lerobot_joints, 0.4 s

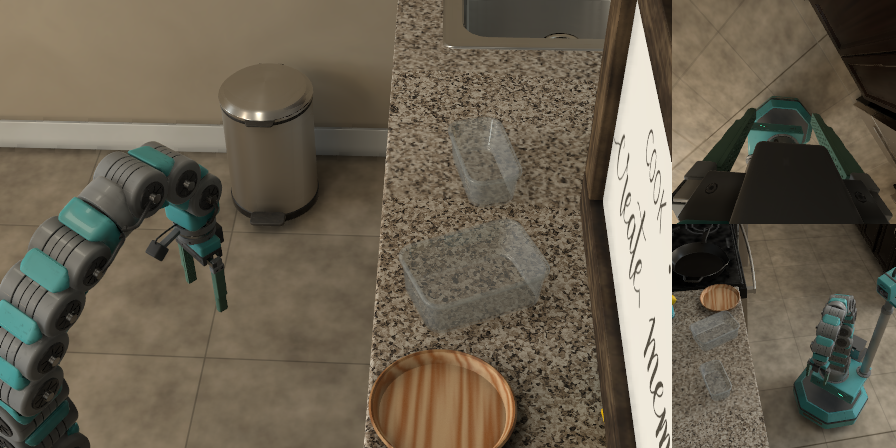R joints -15 -1 6 19 -12 35 12, 396 24 727, 0 0 -100, 0 -100 0, 80. Torso joints 120. Camera -253 -1161 2108, 45 57 -68, 76 -65 -4
{"j1.pos": -14.8, "j2.pos": -1.2, "j3.pos": 5.8, "j4.pos": 19.3, "j5.pos": -12.1, "j6.pos": 35.4, "j7.pos": 12.0, "grip.pos": 100, "t1.pos": 120.4}

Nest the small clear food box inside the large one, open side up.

{"j1.pos": -14.9, "j2.pos": -1.3, "j3.pos": 5.9, "j4.pos": 19.4, "j5.pos": -12.3, "j6.pos": 35.4, "j7.pos": 12.2, "grip.pos": 100, "t1.pos": 165.2}
